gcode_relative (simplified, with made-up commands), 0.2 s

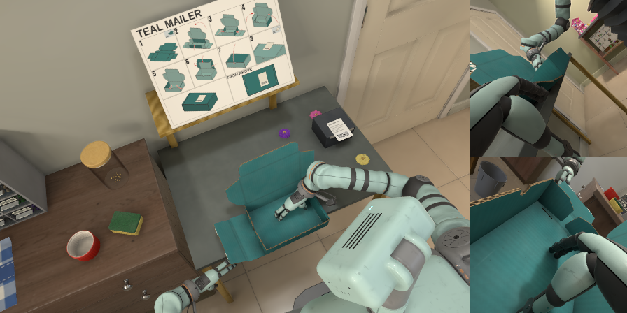R 449 -3 772, 0 3 -100, -2 100 3, 81, tips 13 -12 103, 18 89 104, 4 90 104. L 348 291 756, 17 -50 -85, -28 80 -53, 81, tips 12 10 103, 18 -89 104, 3 -89 106. Base. Camera 41 224 1876, 54 -10 -84, -35 -93 -12

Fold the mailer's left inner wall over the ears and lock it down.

T2 G91 G1 X1.0 Y-8.6 Z28.8 A0.5 B0.2 C-0.2 S80.6
